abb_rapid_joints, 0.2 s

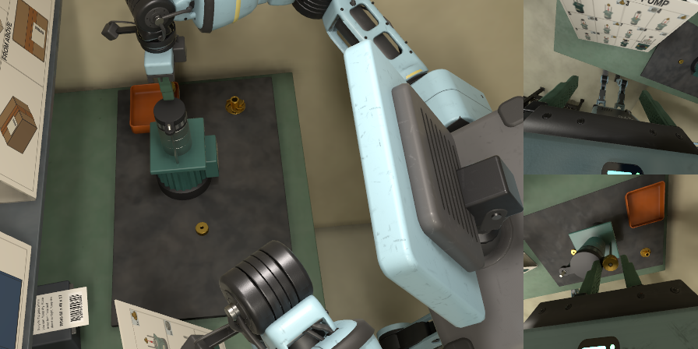R joints -15 117 54 80 -72 99 -159, 503 -505 265, 0 0 -100, -17 -99 0, 35. L joints 162 23 -86 78 127 -116 65, 442 121 460, 0 0 -100, 0 -100 0, 110. Torso joints 373. Base. Camera 488 421 1337, -9 -54 -84, -98 22 -4
T_ROB_R: MoveAbsJ [-14.5,116.8,53.5,79.8,-72.2,99.3,-158.7], vmax, fine, tool0;
T_ROB_R: g_MoveTo 35.3;
T_ROB_L: MoveAbsJ [161.5,23.0,-86.2,77.6,126.6,-115.7,64.7], vmax, fine, tool0;
T_ROB_L: g_MoveTo 110.0;
Set_torso [372.9];
Set_base [0.0,0.0,0.0];

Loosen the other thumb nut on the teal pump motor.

T_ROB_R: MoveAbsJ [-14.3,116.8,53.3,79.9,-72.1,99.2,-156.7], vmax, fine, tool0;
Set_base [-0.2,0.2,0.0];
